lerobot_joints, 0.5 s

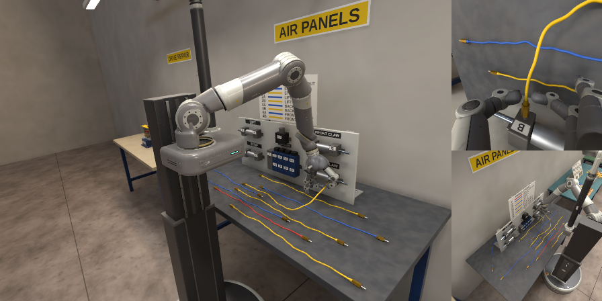R joints -57 65 27 95 -95 47 -51, 276 568 104, 35 9 -93, -94 3 -35, 16, tips 0 -21 159, 30 96 176, 0 18 161, -30 109 170. Torso joints 985. Base. Camera 825 -464 701, -75 59 -31, 64 76 -10
{"j1.pos": -56.8, "j2.pos": 65.3, "j3.pos": 26.9, "j4.pos": 94.9, "j5.pos": -95.2, "j6.pos": 47.4, "j7.pos": -51.2, "grip.pos": 10, "thumb_x.pos": 0.0, "thumb_y.pos": -21.2, "thumb_z.pos": 158.6, "index_x.pos": 30.3, "index_y.pos": 96.2, "index_z.pos": 175.8, "middle_x.pos": 0.0, "middle_y.pos": 18.0, "middle_z.pos": 160.8, "ring_x.pos": -30.3, "ring_y.pos": 108.6, "ring_z.pos": 169.9, "t1.pos": 984.9, "forward.pos": 0.0, "left.pos": 0.0, "turn_left.pos": 0.0}

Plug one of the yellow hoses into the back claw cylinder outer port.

{"j1.pos": -56.8, "j2.pos": 65.2, "j3.pos": 26.8, "j4.pos": 95.1, "j5.pos": -95.2, "j6.pos": 47.5, "j7.pos": -50.7, "grip.pos": 10, "thumb_x.pos": 0.0, "thumb_y.pos": -19.9, "thumb_z.pos": 157.7, "index_x.pos": 30.3, "index_y.pos": 123.5, "index_z.pos": 157.5, "middle_x.pos": 0.0, "middle_y.pos": 18.2, "middle_z.pos": 159.8, "ring_x.pos": -30.3, "ring_y.pos": 124.0, "ring_z.pos": 157.3, "t1.pos": 984.9, "forward.pos": 0.0, "left.pos": 0.0, "turn_left.pos": 0.0}
